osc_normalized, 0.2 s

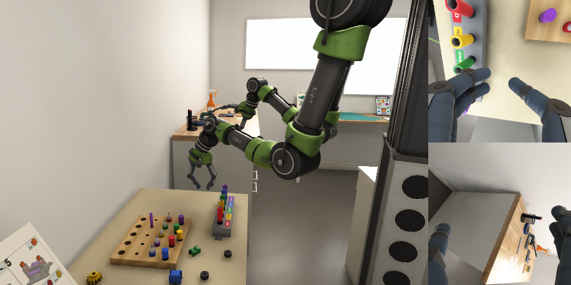R 569 -374 320, 80 -25 -55, 52 -16 84, 126, tips 0 -75 146, 12 74 147, -12 74 147. L 520 22 143, -9 -3 -100, 95 30 -9, 23, tips 0 20 146, 12 -20 147, -12 -20 147. Base. Camera 73 889 594, 40 -87 -28, -91 -42 0

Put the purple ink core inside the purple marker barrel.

[0.000, 0.000, 0.000, 0.000, 0.000, 0.000, -1.00, 0.000, 0.000, 0.000, 0.000, 0.000, 0.000, 0.000, 0.000, 0.000, 0.177, 0.251, -0.004, 0.005, -0.014, 0.004, 0.63, 0.000, 0.000, 0.000, 0.000, 0.000, 0.000, 0.000, 0.000, 0.000, 0.000, 0.000, 0.000]
